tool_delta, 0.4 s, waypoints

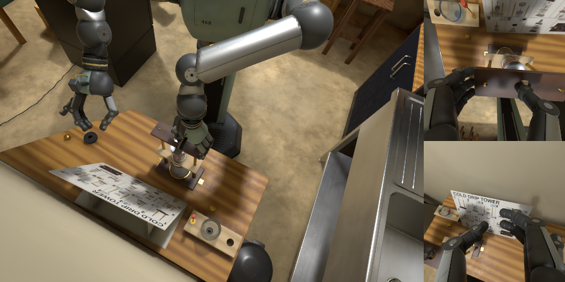R -268 598 347, -9 74 -67, -99 -1 12, 19, tips 0 -20 144, 23 18 146, 0 18 146, -23 102 129. L -3 719 354, 1 100 0, -89 1 46, 70, tips 0 46 145, 23 -42 147, 0 -42 147, -23 -42 147. Base. Camera 1039, 8 89 46, 100 -9 0

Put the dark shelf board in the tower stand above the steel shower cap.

R500500500500500500501t500500500i500499501m500500501r500500500 L500500508500500500486t500479498i500512499m500511499r500511499 B501500500
